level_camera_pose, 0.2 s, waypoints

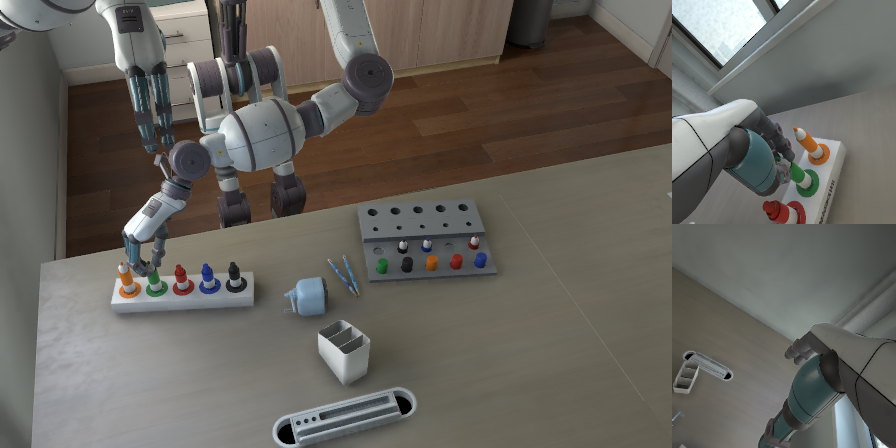R -265 564 811, 0 100 0, 25 0 -97, 119, tips 21 -14 152, 30 130 154, 6 130 155. L -402 1062 945, -5 98 -18, 60 17 78, 5, tips 18 -45 151, 33 -68 154, 8 -74 155. Camera 1932, 1 70 71, 100 -1 0
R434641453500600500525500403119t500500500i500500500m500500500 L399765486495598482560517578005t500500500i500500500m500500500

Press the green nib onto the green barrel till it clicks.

L399765486495598482560517578000t499501500
